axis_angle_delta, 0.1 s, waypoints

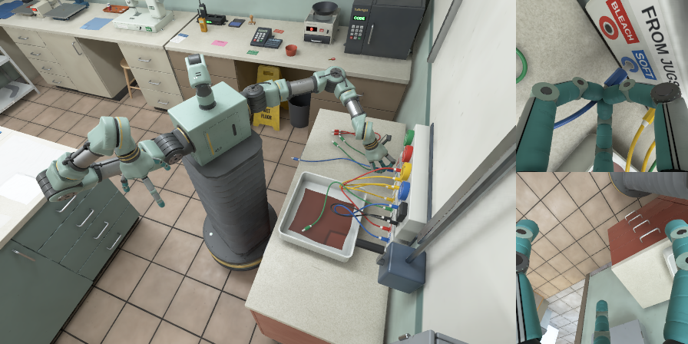R 218 -344 441, 0 0 -100, 57 82 0, 142, tips 0 -82 147, 71 41 147, -71 41 147. L 574 523 104, 53 23 -82, 74 34 58, 1, tips 0 10 131, 8 -2 135, -8 0 134. Base. Camera 852 -349 1132, -51 33 -79, 63 77 -8

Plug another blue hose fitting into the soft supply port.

right position: -0.1 0.0 0.0; rotation: 0.87 0.49 0.01 0.3
left position: 0.6 0.4 0.4; gripper: 0.0; thumb: 0.0 -0.3 -0.2; index: -1.2 0.4 -0.9; middle: 1.3 0.4 -0.9
base: 0.0 0.0 0.0
